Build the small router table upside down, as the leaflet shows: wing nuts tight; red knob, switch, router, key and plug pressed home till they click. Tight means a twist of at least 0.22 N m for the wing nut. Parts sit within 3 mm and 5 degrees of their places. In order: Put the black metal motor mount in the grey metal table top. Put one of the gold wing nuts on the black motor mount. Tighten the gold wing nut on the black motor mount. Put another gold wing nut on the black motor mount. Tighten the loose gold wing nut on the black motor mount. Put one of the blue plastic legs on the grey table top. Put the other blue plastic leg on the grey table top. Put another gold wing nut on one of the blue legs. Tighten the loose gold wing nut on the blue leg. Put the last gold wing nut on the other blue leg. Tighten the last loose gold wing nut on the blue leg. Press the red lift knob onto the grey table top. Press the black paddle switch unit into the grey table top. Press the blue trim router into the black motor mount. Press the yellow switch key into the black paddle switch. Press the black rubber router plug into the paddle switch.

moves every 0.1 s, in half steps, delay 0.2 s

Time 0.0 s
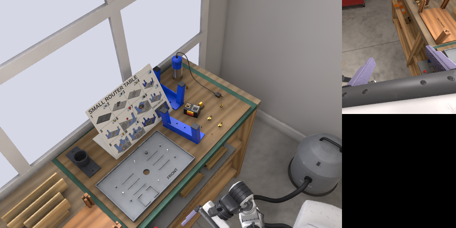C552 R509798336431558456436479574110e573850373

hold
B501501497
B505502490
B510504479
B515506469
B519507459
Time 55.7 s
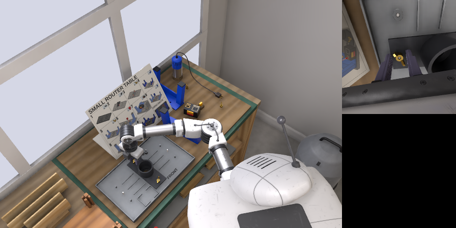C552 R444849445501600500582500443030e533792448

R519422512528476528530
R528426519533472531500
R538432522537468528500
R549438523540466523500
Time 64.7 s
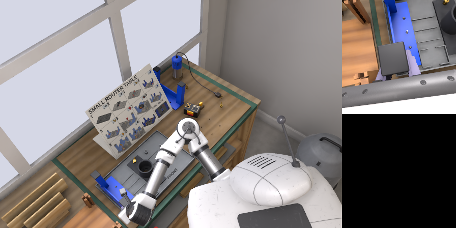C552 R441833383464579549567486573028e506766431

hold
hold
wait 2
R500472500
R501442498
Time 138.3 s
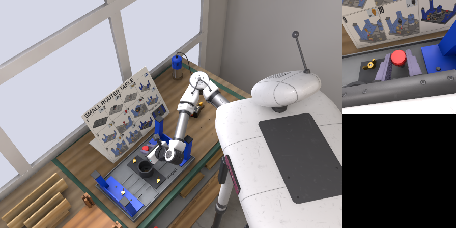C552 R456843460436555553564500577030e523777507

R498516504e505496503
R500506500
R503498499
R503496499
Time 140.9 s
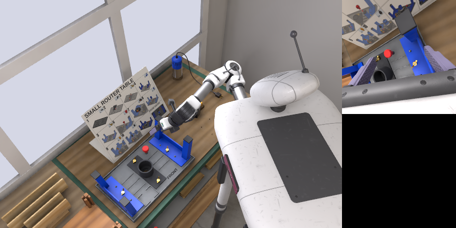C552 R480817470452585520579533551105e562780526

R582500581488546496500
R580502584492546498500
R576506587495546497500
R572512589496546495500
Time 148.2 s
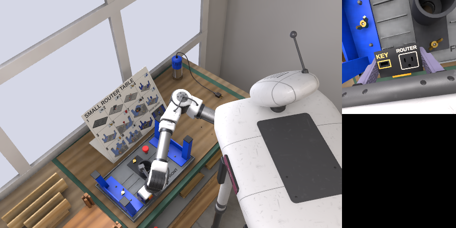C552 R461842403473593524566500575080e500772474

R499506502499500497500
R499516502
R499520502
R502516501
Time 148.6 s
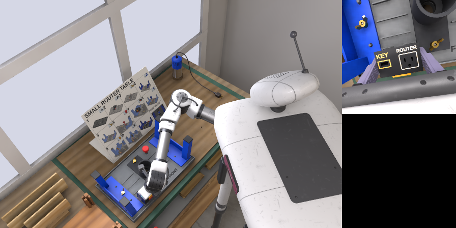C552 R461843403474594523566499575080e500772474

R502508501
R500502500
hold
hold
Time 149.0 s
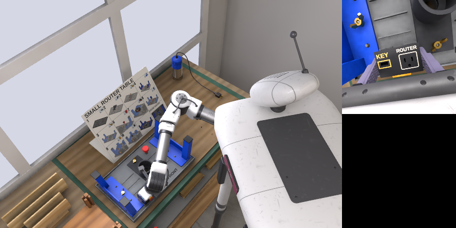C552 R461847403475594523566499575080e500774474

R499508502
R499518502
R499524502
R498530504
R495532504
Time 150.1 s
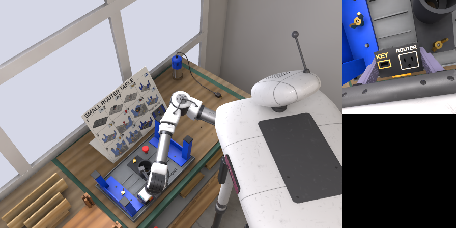C552 R461847403474593524566500575080e500774474

hold
R497528505
R499514502
R502504501
R502494501
hold
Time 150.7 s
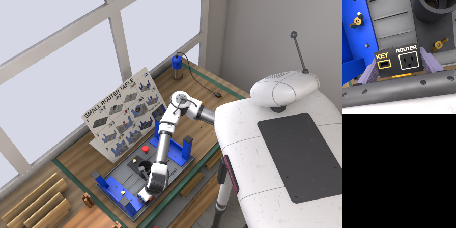C552 R461847403474593524566499575080e500774474

hold
R502494501499500497512
hold
hold
hold
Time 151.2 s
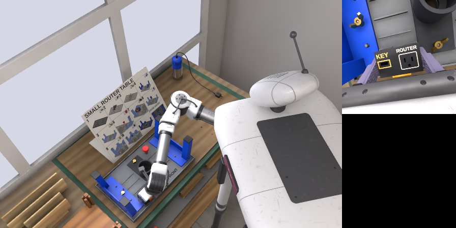C552 R461847403474593524566499575085e500774474

hold
hold
hold
R501472498
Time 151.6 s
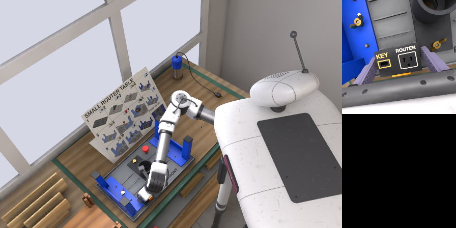C552 R461846403475594524566499575092e500774474

R502442501
R506424519495504504500
R512422541490506506486
R518432567485508510500
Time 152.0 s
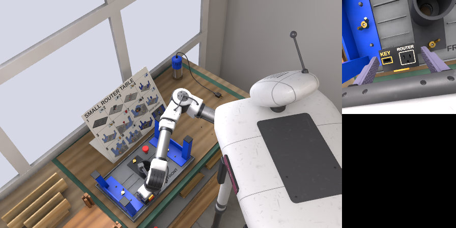C552 R461836404474594523567501574092e503768477

R521444584483508514500
R520456593482510517500e587502608
R519464599483510518500
R517472603482512520500
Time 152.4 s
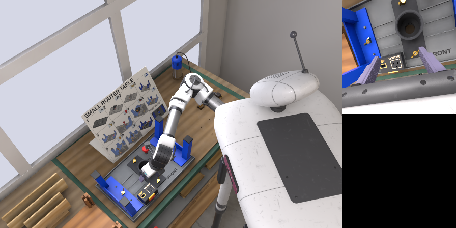C552 R465823421466593513571517569078e518765497

R518476605484514521500
R518480605487514520500
R519482608490514518500
R521484609497518510500
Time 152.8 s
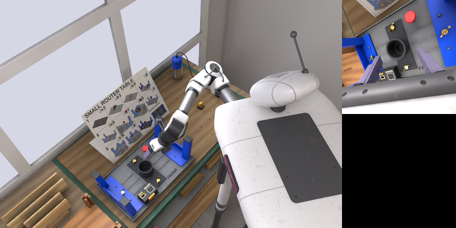C552 R469818440454589506573534560078e536768513

R522488610504520502500
R520488611505522498500
R520490613505522498500e576510516
R523492613505522498500e573512512
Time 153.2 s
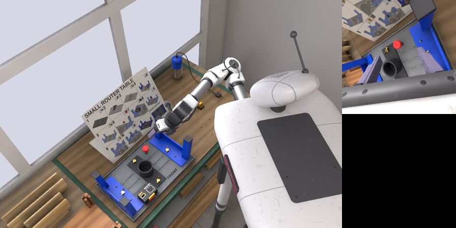C552 R474814466450586513579539548078e564773525

R521494612505522498500
R521492612504522500500
R521492612504522500500
R521494612504522500500
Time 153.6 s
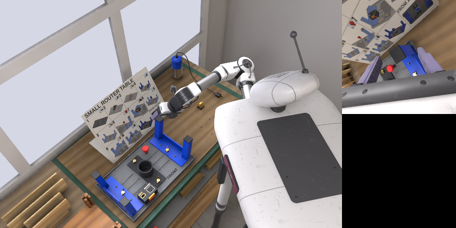C552 R478813488453585522585537538078e576775527

R521496612504522500500
R521494612506522501500
R521494612506522501500
R521496612506520497500
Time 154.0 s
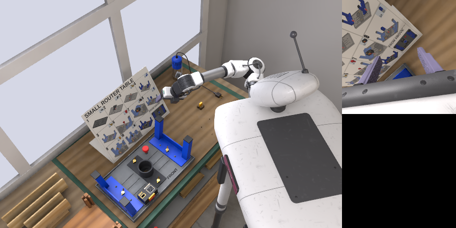C552 R483811512457584532590537524078e589777527

R522496610507522492500
R523498608510524485500
R523498608516524479500
R523500605517524477500
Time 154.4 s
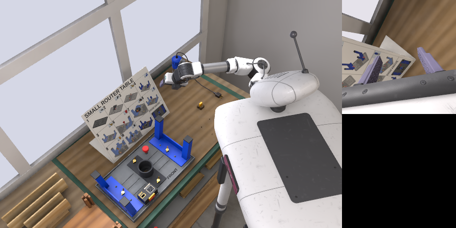C552 R487811536466584542594532511078e595776526

R521500604520526476500
R519502604520524476500
R516504604521522477500
R515508606521522477500
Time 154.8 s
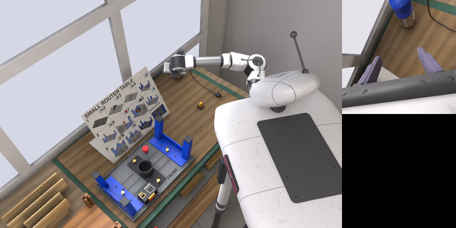C552 R493811562493581558599513495078e587769525

R513512602520520479500
R510520583517514486500
R507528558512510491500
R503530531507506495500
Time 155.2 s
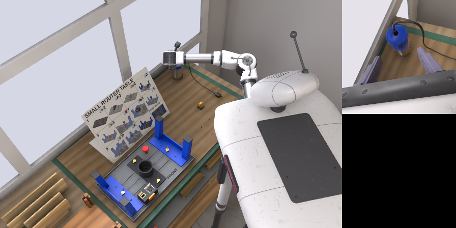C552 R496814583513572568598500482078e577769525

R501528512
R500516500
hold
R498500499
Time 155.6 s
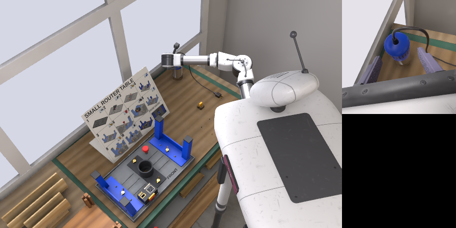C552 R497819587516569570598498479078e575771526

hold
R499498493
R506490467500502500500
R512476440500506500500
R510458426500512500500
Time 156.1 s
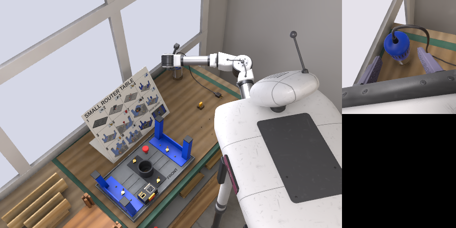C552 R497819586516569570598498479078e576771525

R506446435500514500500
R491454495500516500500
R481474560499516502500
R482502579497512501500
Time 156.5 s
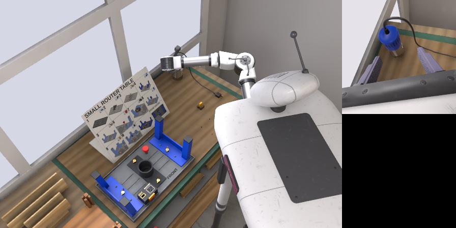C552 R499811573521569569596499473078e576766524

R488520564500508500500
R493528535
R496526512
R501516503
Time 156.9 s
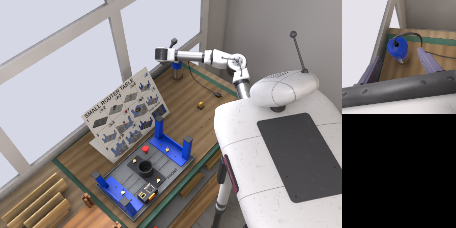C552 R495809586527570567593499463078e567768524

R502506501
hold
hold
R505520512
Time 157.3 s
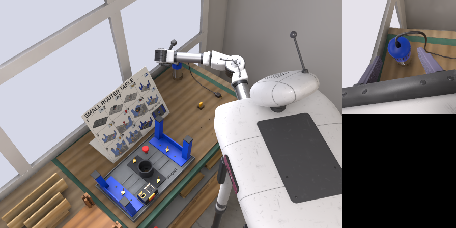C552 R495813588527569567593499463078e566770524

R512540525
R516552534500502500500
R516552534
R512546529
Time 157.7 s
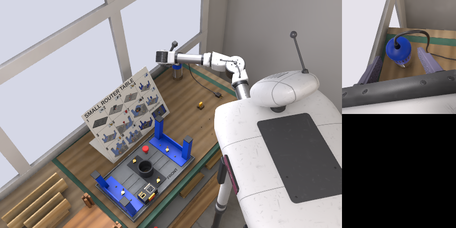C552 R497819591527569567593499463078e567772525

R510538524
R507528517
R505516512
hold
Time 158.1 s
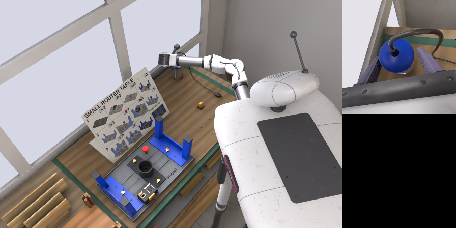C552 R499828597528569567593499463078e567778526

R500502500
R500500500500500500460
R500502500500500500460
R500502500500500500460
hold
R500500500500500500460
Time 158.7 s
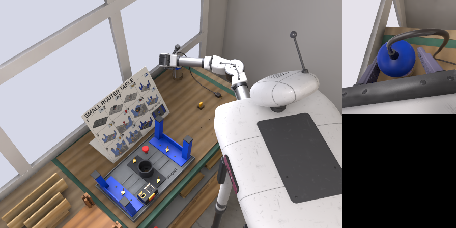C552 R500830598527569567593499463075e567779527

R500500500500500500490
R500500500500500500490
R500500500500500500490
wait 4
R501472498
R506446494
R519426481
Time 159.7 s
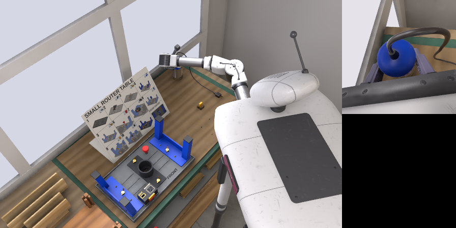C552 R499830598527569567593499463059e567778527

R535426464
R542440459
R541454463
R530468471
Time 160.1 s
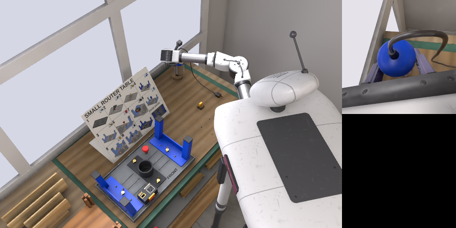C552 R505817593527570567593499463059e576770525

R519478481
R509484491
hold
hold
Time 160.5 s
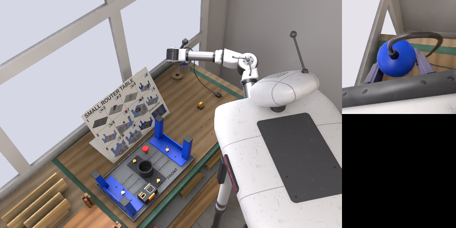C552 R510812588527570566593499463059e581767524

R499494497
hold
hold
R500492496
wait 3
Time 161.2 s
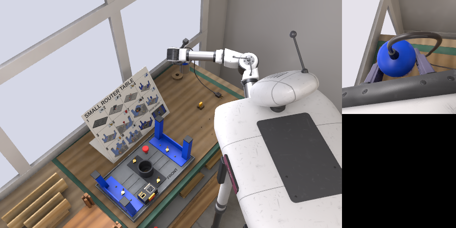C552 R510812588527569567593499463059e581767524

B499500500
B493496499
B484488497
B472478495
B462471493
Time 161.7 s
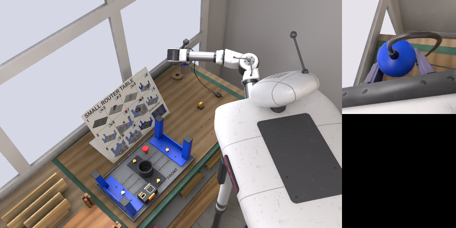C552 R512813587528570566593499463059e582767524

B455466492
B452464492
B452464492
B454466493
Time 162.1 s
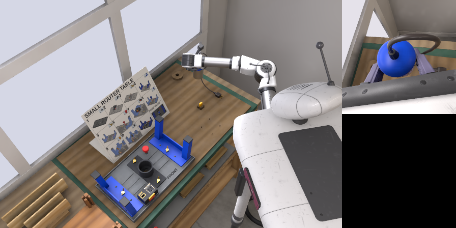C552 R532812574529569566592499461059e599767511

B460470493
R497494496501500498500 B469477495
B480485496
B492494499
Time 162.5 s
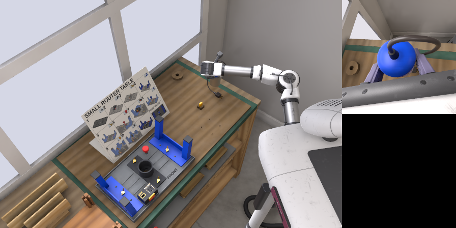C552 R556812558531569565591499458059e623767491

R497496501
hold
hold
hold
